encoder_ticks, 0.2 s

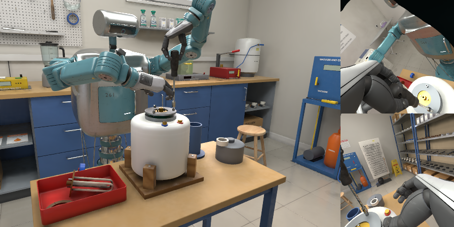R joints 98 15 -70 43 132 -75 -1, 596 -4 1091, -58 58 -57, 71 71 0, 46, tips 15 16 124, 21 77 126, 4 77 125. L joints 121 17 -67 49 126 -114 -64, 502 114 1215, 1 2 -100, 49 87 2, 23, tips 15 -27 124, 21 -66 125, 3 -63 125. Torso joints 245. Base. Camera 1330 -410 1243, -82 51 -26, 52 85 3
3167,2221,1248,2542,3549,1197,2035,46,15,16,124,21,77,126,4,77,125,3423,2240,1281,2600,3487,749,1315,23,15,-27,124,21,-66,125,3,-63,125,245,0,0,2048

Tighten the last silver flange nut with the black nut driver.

3167,2221,1248,2542,3549,1197,2035,46,15,16,124,21,77,126,4,77,125,3423,2239,1281,2600,3487,749,1315,8,17,-58,112,20,-44,117,5,-53,121,245,0,0,2048
